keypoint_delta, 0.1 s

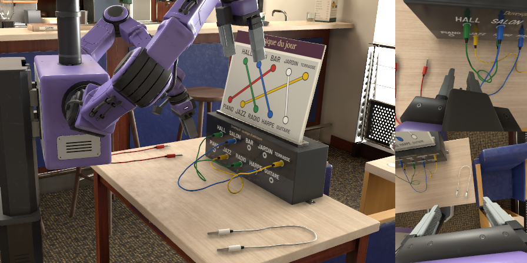R 110 163 1133, 22 97 11, 56 -4 -83, 94. L -8 509 1621, 34 93 14, 39 -1 -92, 30. Base. Camera 644, 1 30 95, 100 -3 0

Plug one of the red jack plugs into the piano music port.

R500500500500500500500500500 L449525571496503497500502498 B500500500
